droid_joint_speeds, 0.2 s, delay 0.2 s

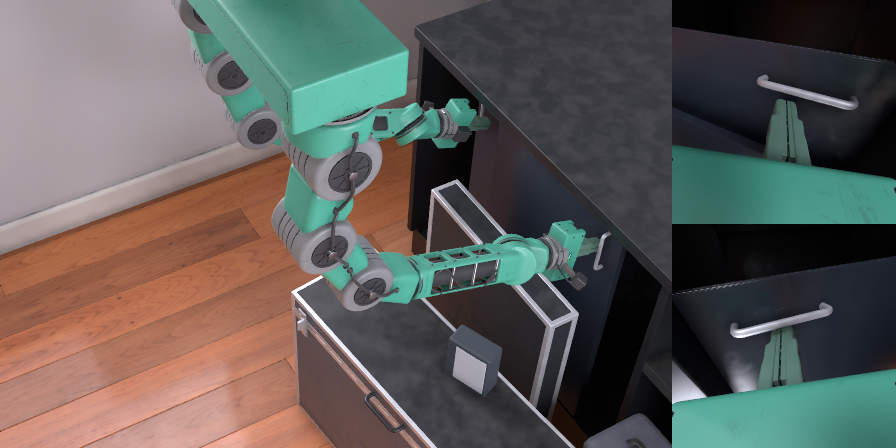R joints 0 -12 27 57 163 0 98, 623 -236 669, 95 0 -31, -31 -14 -94, 0. L joints -5 10 -6 70 138 8 121, 650 199 652, 93 0 -37, 36 -14 92, 0. Torso joints 300. Base. Camera -549 -1260 2257, 33 61 -72, 88 -48 0

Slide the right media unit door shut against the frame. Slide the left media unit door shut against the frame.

[0.29, -0.03, 0.26, -0.35, -0.62, -0.43, 0.75, 1.00, 0.22, -0.07, 0.07, -0.01, 0.88, -0.25, -0.83, 1.00, -0.020, 0.000, 0.000, 0.00]
